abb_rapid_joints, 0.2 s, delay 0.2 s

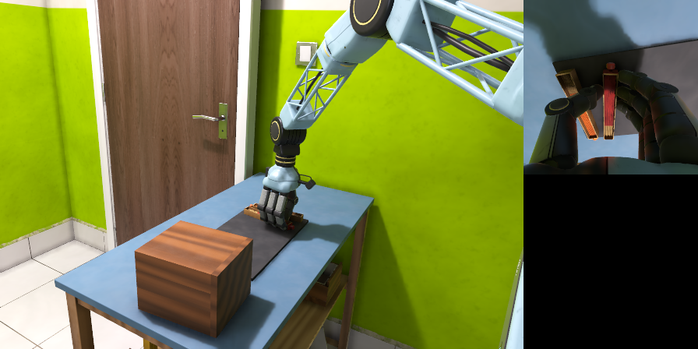R joints 32 64 3 73 -3 43 -117, 767 -411 814, 1 0 -100, 2 100 0, 21, tips 0 -24 176, 30 19 178, 0 20 178, -30 21 178. Torso joints 574. Camera 193 476 1315, 56 -76 -32, -79 -61 5
MoveAbsJ [31.9,63.8,2.7,72.6,-2.9,43.1,-117.5], vmax, fine, tool0;
g_MoveTo 20.9;
Set_thumb [0.0,-24.1,176.1];
Set_index [30.3,19.3,178.1];
Set_middle [0.0,20.1,178.2];
Set_ring [-30.3,20.9,178.2];
Set_torso [573.5];

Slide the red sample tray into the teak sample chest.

MoveAbsJ [31.7,62.4,2.7,73.4,-2.8,43.9,-116.9], vmax, fine, tool0;
g_MoveTo 3.9;
Set_thumb [0.0,0.0,166.3];
Set_index [30.3,6.5,174.1];
Set_middle [0.0,10.5,174.2];
Set_ring [-30.3,8.4,174.3];
